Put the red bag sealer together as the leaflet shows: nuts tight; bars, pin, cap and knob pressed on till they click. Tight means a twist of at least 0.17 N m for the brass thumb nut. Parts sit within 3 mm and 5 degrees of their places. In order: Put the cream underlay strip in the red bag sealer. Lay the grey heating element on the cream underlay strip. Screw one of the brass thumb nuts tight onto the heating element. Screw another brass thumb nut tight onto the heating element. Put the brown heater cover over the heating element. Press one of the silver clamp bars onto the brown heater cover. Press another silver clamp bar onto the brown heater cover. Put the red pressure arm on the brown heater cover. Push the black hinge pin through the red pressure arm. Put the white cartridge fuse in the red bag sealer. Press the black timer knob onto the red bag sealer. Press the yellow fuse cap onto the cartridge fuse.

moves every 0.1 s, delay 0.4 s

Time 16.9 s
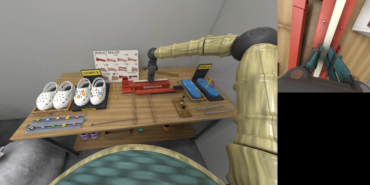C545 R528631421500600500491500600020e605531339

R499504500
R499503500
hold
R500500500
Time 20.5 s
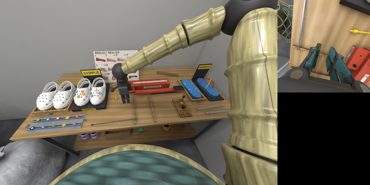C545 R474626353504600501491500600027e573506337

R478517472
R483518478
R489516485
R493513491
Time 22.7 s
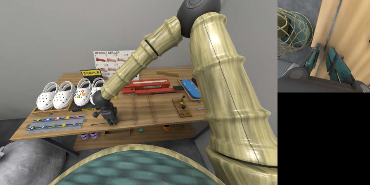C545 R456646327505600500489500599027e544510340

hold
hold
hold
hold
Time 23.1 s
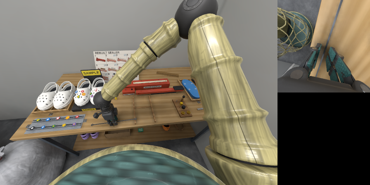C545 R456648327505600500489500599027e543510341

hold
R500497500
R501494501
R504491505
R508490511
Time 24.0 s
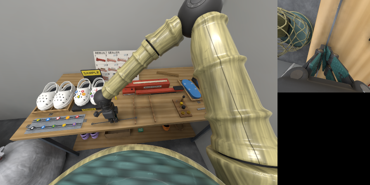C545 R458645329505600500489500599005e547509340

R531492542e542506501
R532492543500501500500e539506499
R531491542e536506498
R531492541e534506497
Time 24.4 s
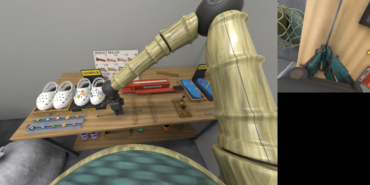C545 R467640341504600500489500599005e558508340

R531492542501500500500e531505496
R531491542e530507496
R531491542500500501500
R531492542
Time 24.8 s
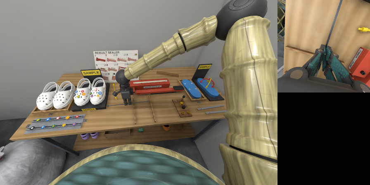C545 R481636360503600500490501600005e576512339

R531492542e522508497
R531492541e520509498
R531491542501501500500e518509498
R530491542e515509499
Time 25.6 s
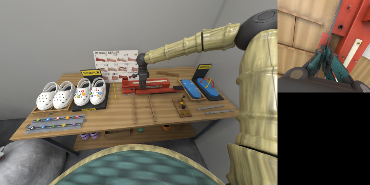C545 R511628399501600500491501600005e601521336

R519499526
R513502518e502509503
R507505510
R503506505
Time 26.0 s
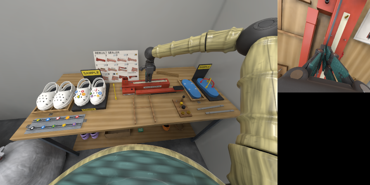C545 R524626416500600499491501600005e604525337

R500505501
R499503500
hold
hold
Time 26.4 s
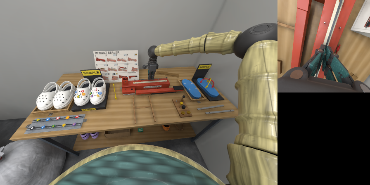C545 R529627421500600499491501600005e605528338

hold
hold
hold
hold
R500501499
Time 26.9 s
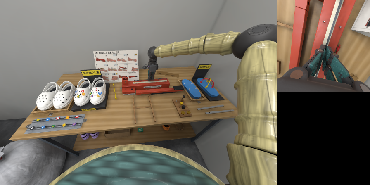C545 R529628421501600500491500600005e605529338

R499503499500501500500
R499504500
R499504500
R499504500
R499505499
R500505500
R500505500
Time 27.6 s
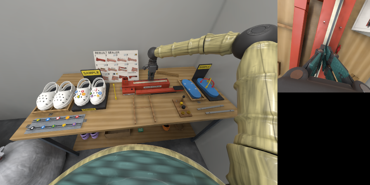C545 R528629421501600500492500600005e605529338

R500505500
R500505500
R499504500
R499503500
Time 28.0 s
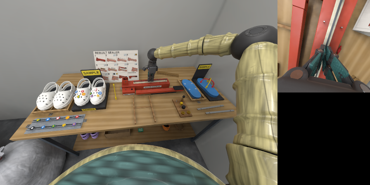C545 R528632421501600500492500600005e604530339

R500503500
hold
hold
R500500500
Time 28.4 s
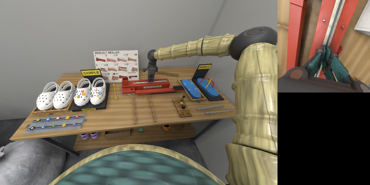C545 R528634421500600500492500600005e604531339

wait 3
R499500500500500500510
R499500500500500500508
hold
hold
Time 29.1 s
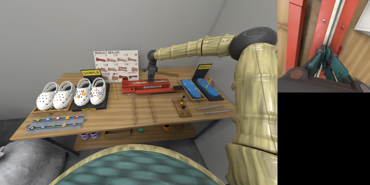C545 R528634421500600500492500600005e604531340

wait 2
R500499499
R501496499
R501487500
R500476500
R499465500e502485492
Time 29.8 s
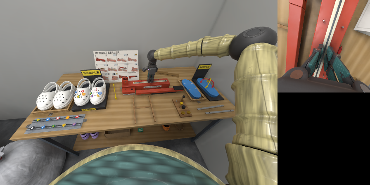C545 R528634421500600500492500600014e604531339

R499457499e503483491
R500451500e502480490
R500448500e500478489
R499446499e499478488
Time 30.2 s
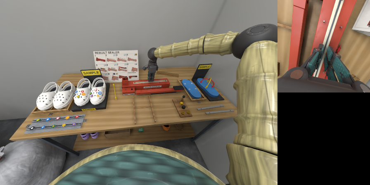C545 R528627421500600500492500600014e605526337

R499445499e498479489
R500446500e498480489
R501448499e497481489
R502454493e501482487
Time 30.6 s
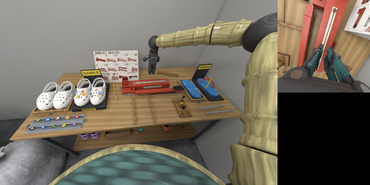C545 R528605421500600500492500600014e605517332

R505461485500499500500e507483485
R510471476e516485481
R513481467500498500500e523487477
R516490459e530490473
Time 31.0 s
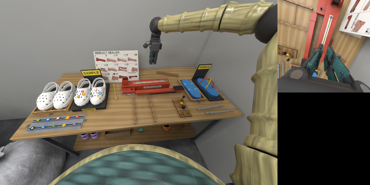C545 R529581420500600500492500600014e605508327

R518496453499498500500e534493471
R520500450499497500500e536495469
R520501450499497500500e535497468
R520500449499497500500e534499467
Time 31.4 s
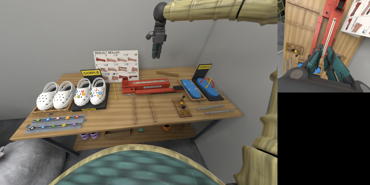C545 R533570408500600501490499599014e614502316

R519500449e533501466
R520501449499498500500e533503466
R520501450499497500500e532506466
R521500451499497500500e531508466
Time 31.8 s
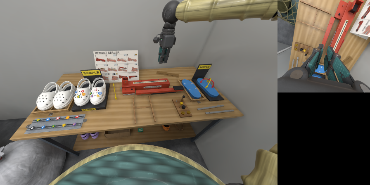C545 R540570389500600501486499599014e626500305

R522501452499497500504e531511465
R526501457499496500500e531515465
R532501464499495499506e532520466
R538502473499494499500
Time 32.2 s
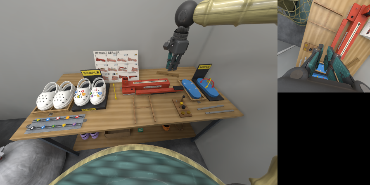C545 R550570364500600501482499598014e644502285

R540506480498493500504
R536514487499494500500
R530523492499495499500
R519534496499496499500e515526493
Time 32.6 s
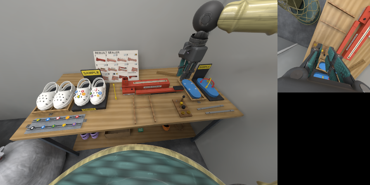C545 R562570346500600501475499597025e658511269

R510543499e511524500
R504549500e507520505
R501552500
R499553500
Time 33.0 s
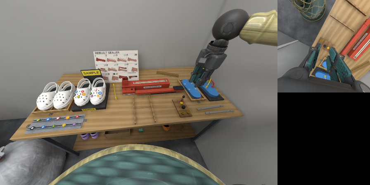C545 R577577341500600500467500594029e667523261

R499553500
R500552500e503517510
R500551500e503518511
R500547500e501515511
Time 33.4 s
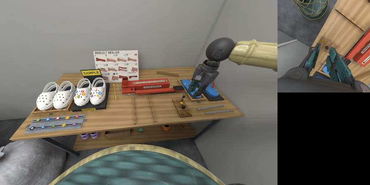C545 R578600341500600500466501594029e670531264

R499541500e500512511
R499531499
R499522499
R499513500
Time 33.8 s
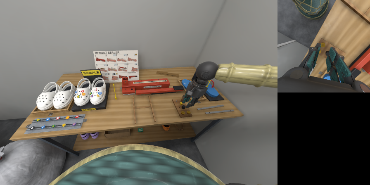C545 R578623341500600499466501594029e670538269

R499506500
R500502500
hold
hold
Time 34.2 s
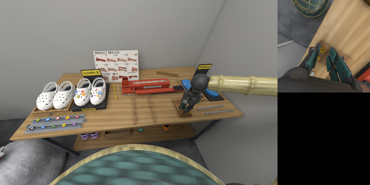C545 R578635340500600499466501594029e670540272

hold
hold
hold
R499499500500501500500
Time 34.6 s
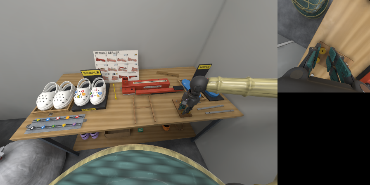C545 R579637341500600500466500594029e670541273

R500498500500503500500
R500498500500505500500
R501498501500507500500
R501498501500510500500
R501498501500511500500
R501499501500510500500e501503499
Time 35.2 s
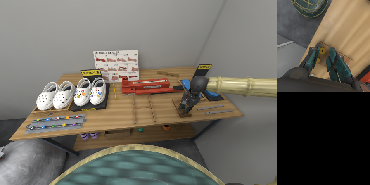C545 R579636341500600500469500595029e670540272

R501499501500509500500
R501500500500506500500
R500500500500503500500
hold
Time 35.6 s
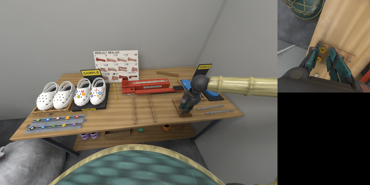C545 R579635341500600500483500599029e670541272

R500499500500501500500
hold
hold
R499500500
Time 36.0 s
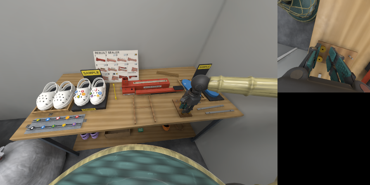C545 R580635341500600500491500600029e671541271

hold
hold
hold
R500502499
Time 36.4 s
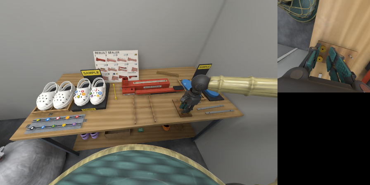C545 R580635341500600500492500600029e671541271

R500506498
R500510498
R500513498
R500514498
R499513499
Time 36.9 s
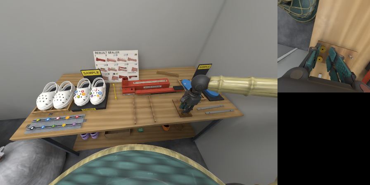C545 R580636341500600500492500600029e671541271

R499509500
R500505500
R500502500
hold
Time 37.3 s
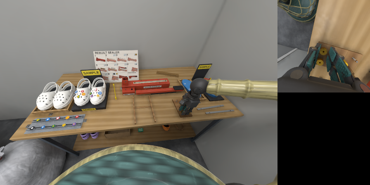C545 R580642340500600500492500600029e670542273

R499500500500500499488
hold
R499499500500500500500
hold
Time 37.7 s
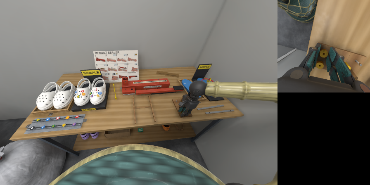C545 R580644340500600500492500600029e670543274

hold
R499500500500500500496
hold
hold
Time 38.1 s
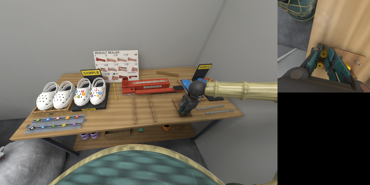C545 R580644340500600500492500600021e670542274

hold
R500497500
R500493500
R499488500e503501495
R498484500500499500500e502499495
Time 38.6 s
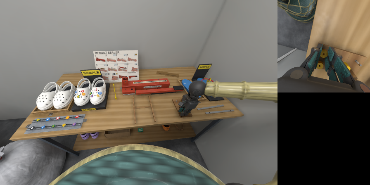C545 R580644340500600500492500600021e670543274

R496481503500497500500
R491480507500495500500
R485483511500492500500
R481487515500488500500
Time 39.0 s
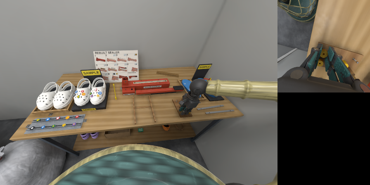C545 R580641340500600500491500600021e671543273

R477491520500485500500
R473494523500483500500e478488534
R471496524500482500500e477491535
R471497524500482500500e476492534
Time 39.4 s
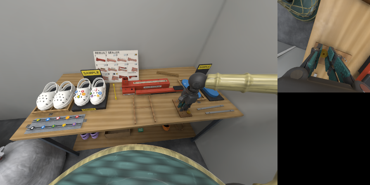C545 R574632345500600500479500598021e666536278

R471497524501482500500e476493532
R471496524501482500500e476494530
R471496524500482501500e476495528
R471496524500482501500e476497527
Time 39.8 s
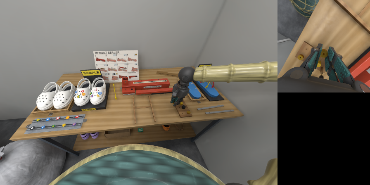C545 R562630356501600499453501588021e656531294

R471496523501482500500e475499527
R471496524501482500500
R471497524500482500500
R471496524500482501500
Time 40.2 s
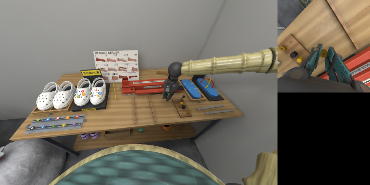C545 R551629365500600499433501575021e648529304

R471496523501482501500e476504522
R471497523501481500500e476506522
R471497524500481500500e474505522
R470496524500482500500e474505521
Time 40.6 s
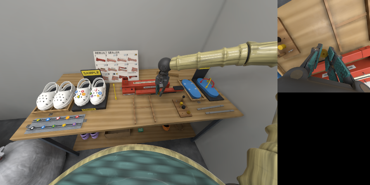C545 R537627378501600499413501550021e634528319

R471496524501482500500
R472496523501482500500
R472496523500482500500
R471496524500482501500e474508517
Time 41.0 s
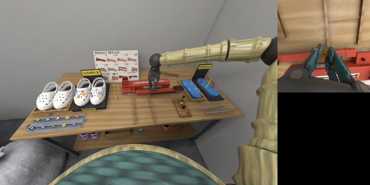C545 R525626388501600499403501523021e622531329

R471497524501482501500e474511517
R472497524501482500500e473510516
R471497524501482500500e470509516
R471497523501482500500e471508514
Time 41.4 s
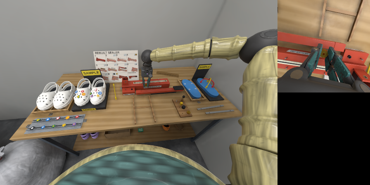C545 R512624399500600499400500496021e610533338

R474498521501484500500e473510513
R478500518500486500500
R482502514500489500500
R487505510501492500500
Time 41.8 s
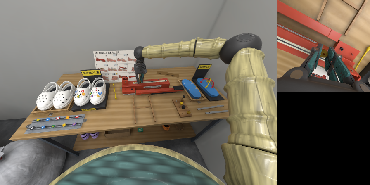C545 R501623409500600500404500471021e600536343

R493506506501495500500
R498506502
R500505500
R500503500
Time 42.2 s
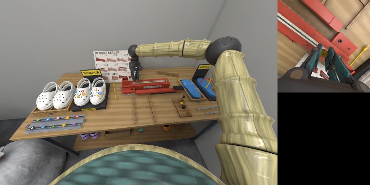C545 R492624417501600500412500452021e588541349

hold
hold
hold
hold
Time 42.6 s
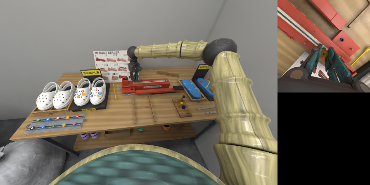C545 R491626418501600500413501451021e587542350

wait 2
R500501500
R500503499
R499504499
R499505500
R499505500
R500505500
R500505500501500501500
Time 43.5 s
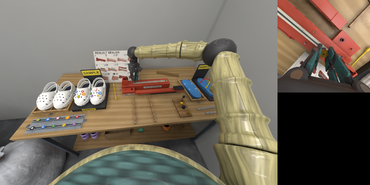C545 R491627418501600500413501451021e587542350

R500505499
R500505499500500500500
R500505500
R500505500e500507502
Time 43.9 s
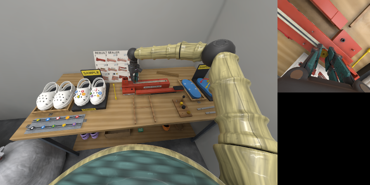C545 R491630418500600500413500451021e587543350

R500505500
hold
R500500500
hold
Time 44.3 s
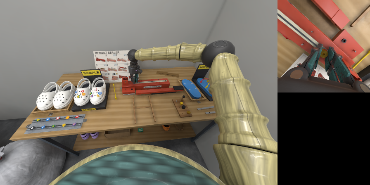C545 R491632418500600501413500451021e587545350

hold
hold
hold
hold
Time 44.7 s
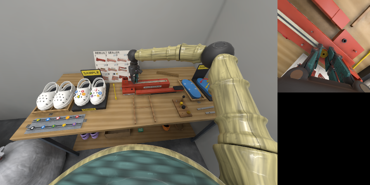C545 R491632418500600501413500451021e587545350

R499500499500521500500
R499500499500543500500e495489498
R499500499500551500500
R500500499500551501500e495488498
R500500499500551501500
R499500499499551501500e494488498
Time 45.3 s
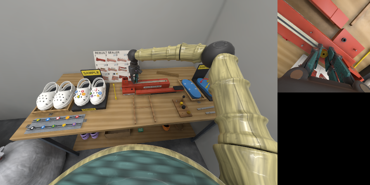C545 R491632418500600501404500471021e586542350

R499500499499551501500
R499500499500551500500e493487497
R499500499500551500500
R499500499500550501500e491485496
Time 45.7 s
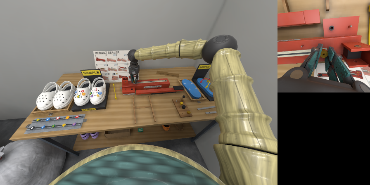C545 R491632418500600501412499547021e583537349

R499499499500550501500
R499499499500551501500e489484496
R499499499499551500500
R499499499499551501500e486484496
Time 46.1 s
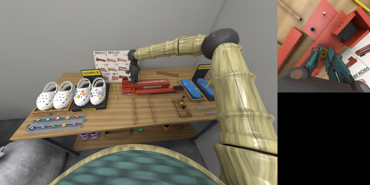C545 R491632418499600501470499595021e580530348

R499499499500551501500
R499499499500551500500e484483494
R498499499499551500500
R498499499499551501500
